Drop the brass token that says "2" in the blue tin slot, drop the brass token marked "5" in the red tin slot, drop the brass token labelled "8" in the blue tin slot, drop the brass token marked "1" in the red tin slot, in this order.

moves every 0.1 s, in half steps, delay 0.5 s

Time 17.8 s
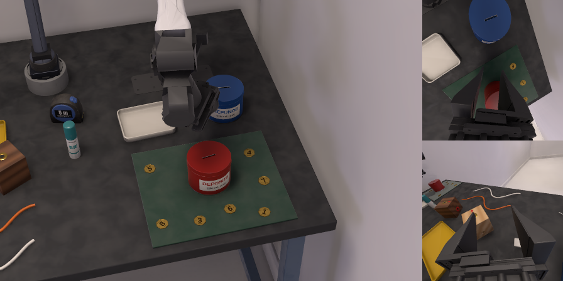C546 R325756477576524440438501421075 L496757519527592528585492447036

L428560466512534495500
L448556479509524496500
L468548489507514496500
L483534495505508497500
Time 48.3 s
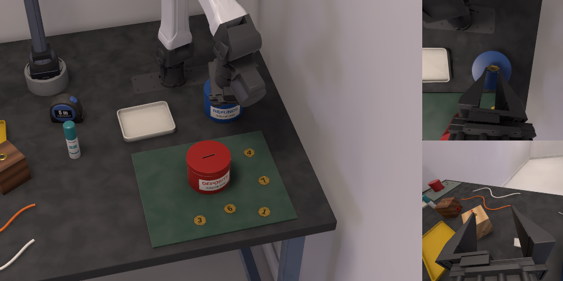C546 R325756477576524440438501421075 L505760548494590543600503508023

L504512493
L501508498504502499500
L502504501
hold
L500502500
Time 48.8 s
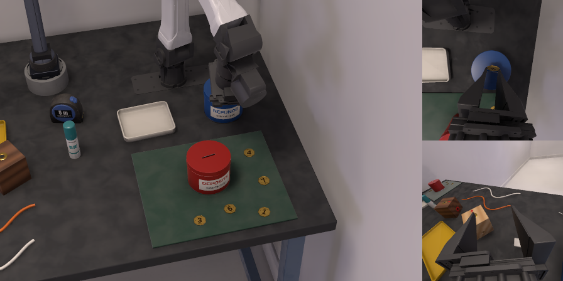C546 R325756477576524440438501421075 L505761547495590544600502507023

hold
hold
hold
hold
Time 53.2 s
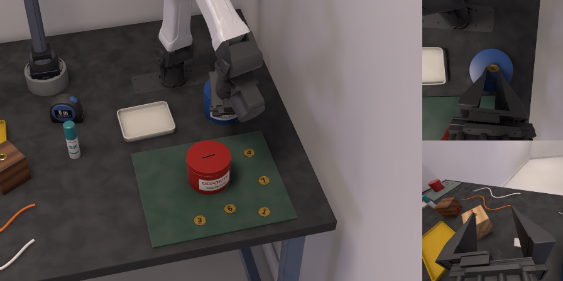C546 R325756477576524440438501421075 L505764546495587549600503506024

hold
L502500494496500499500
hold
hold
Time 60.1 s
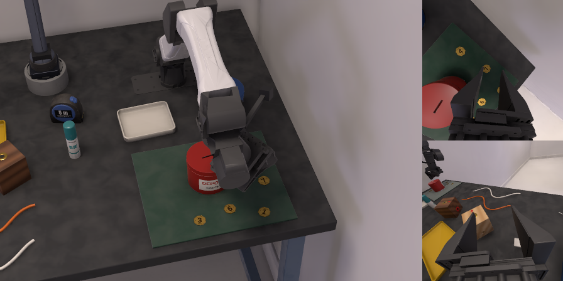C546 R325756477576524440438501421075 L527765487542586529563495422037

L499522487502504499500
L500512494
hold
hold
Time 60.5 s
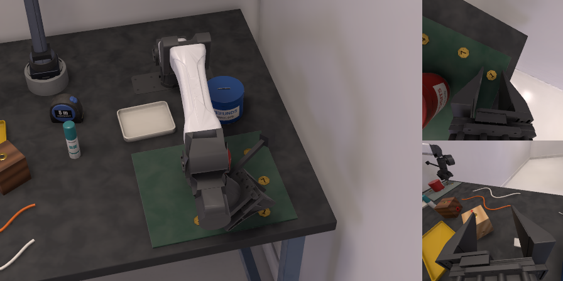C546 R325756477576524440438501421075 L527775471552583523541500409037

hold
hold
L498510499502502501500
L495516503506504502500
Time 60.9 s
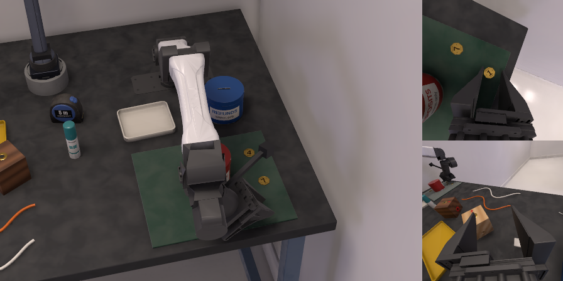C546 R325756477577524440438501421075 L527779469553582523538501408037

L495522505
L495522503506502500500
L497518503506500500500
L497516503
L495520503503500505500
L493528504504500507497
L489528503
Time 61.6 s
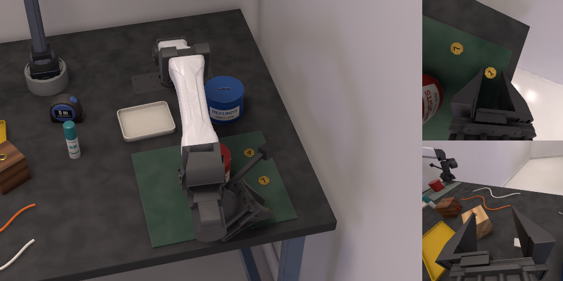C546 R325756477576524440438501421075 L526780469553582523537503407037

L489528503504500507497
hold
hold
hold
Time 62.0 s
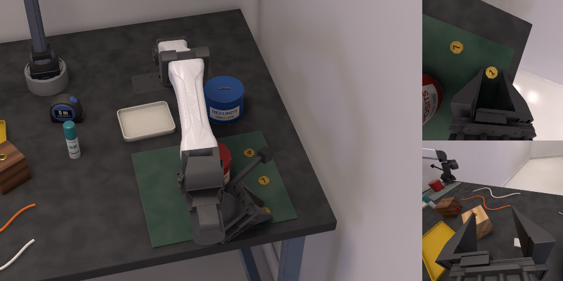C546 R325756477576524440438501421075 L526782469553581525537504407037

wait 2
L490530506504500507497
L490530506504500507496
hold
L490530508504498507497
hold
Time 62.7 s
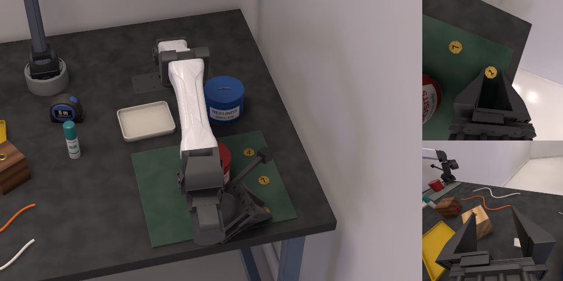C546 R325756477576524440438501421075 L526782469553581525537504407031

L490530506504498509497
hold
L489528503
L489528503502498507496
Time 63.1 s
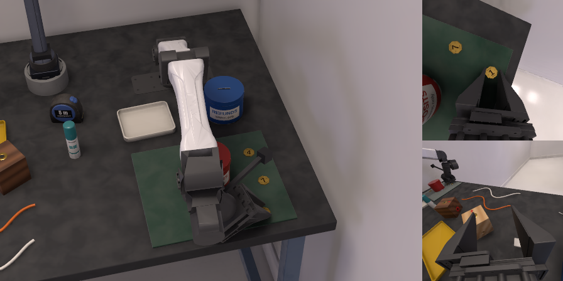C546 R325756477576524440438501421075 L526782469553581524537504407024

L487528503502500507509
hold
L492530506504498509500
hold
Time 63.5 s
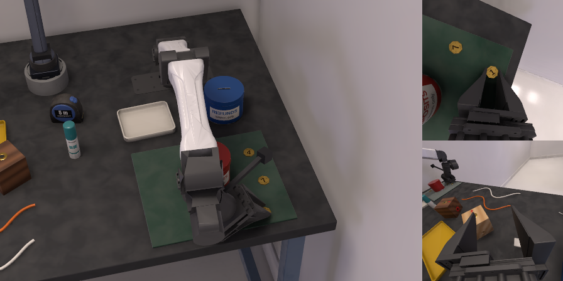C546 R325756477576524440438501421075 L526782469553581525537504407023

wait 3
L493502504495494505507
L495476503487490501500
L488460507477482502500
L482450512465476505500
L479442517457468507500
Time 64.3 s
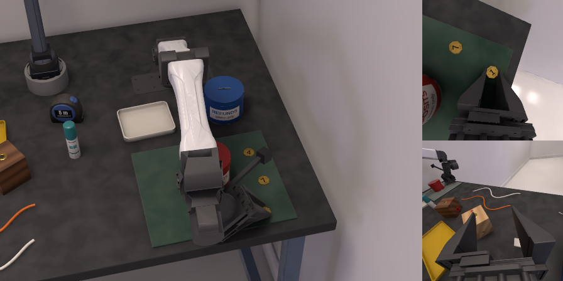C546 R325756477576524440438501421075 L526782469554581525537504407024

L480440519453464506500
L479448525452462508500
L476456529454460508500
L474460528456460511500
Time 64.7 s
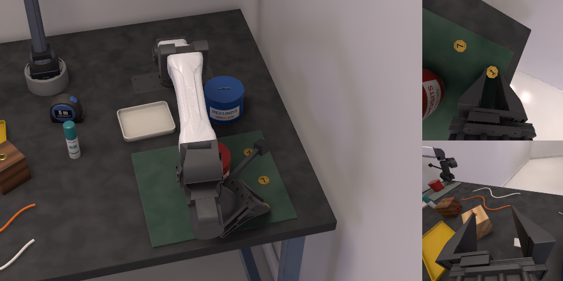C546 R325756477576524440438501421075 L525777471552583521545495411023

L474464526455460513500
L472466528455462515500
L467468528454462516500
L466472526454462516500
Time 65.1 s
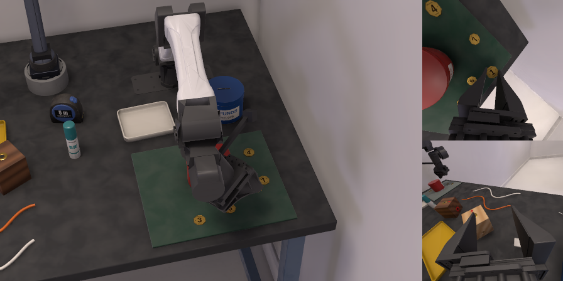C546 R325756477576524440438501421075 L521767475545589505565471430023

L466476526453462518500
L463480527455462521500
L463482529458462524500
L460488526458464526500
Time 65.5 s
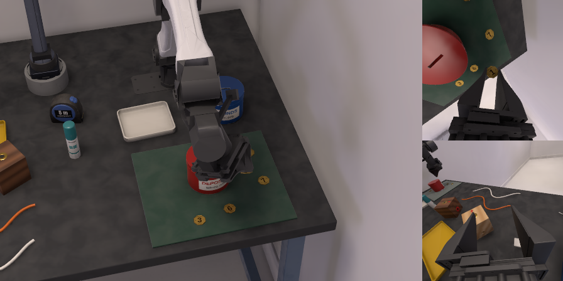C546 R325756477576524440438501421075 L515760480538592489583461460023

L460492524460466526500
L461498522462470527500
L466506520466472526500
L473516515473478522500
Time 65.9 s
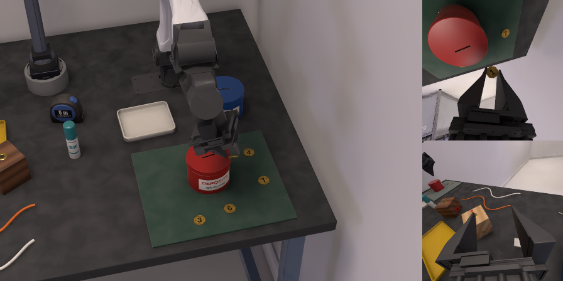C546 R325756477576524440438501421075 L508756485531590469594466496023

L478524513481484516500
L488520507489492509500
L496514505
hold
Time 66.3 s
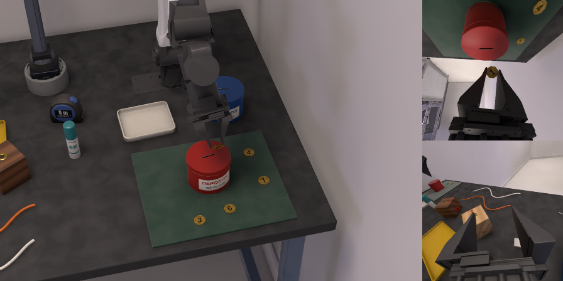C546 R325756477576524440438501421075 L501755489525584452596486524023

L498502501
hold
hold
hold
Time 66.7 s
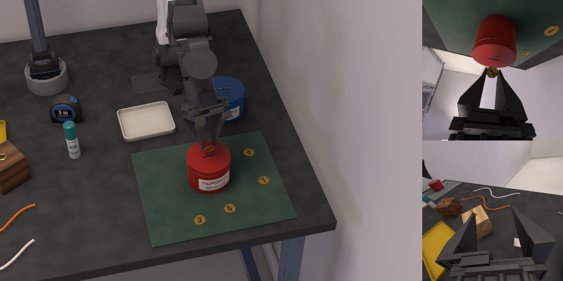C546 R325756477576524440438501421075 L497759492522581446594498534023

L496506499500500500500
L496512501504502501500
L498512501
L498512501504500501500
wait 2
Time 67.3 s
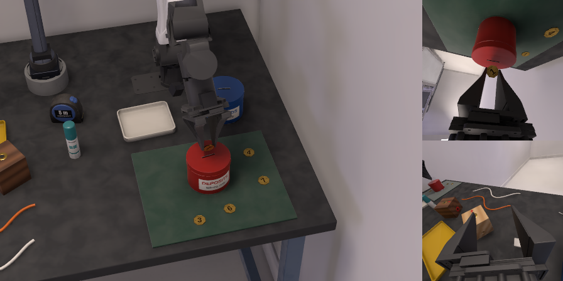C546 R325756477576524440438501421075 L497760492522581445594498534023

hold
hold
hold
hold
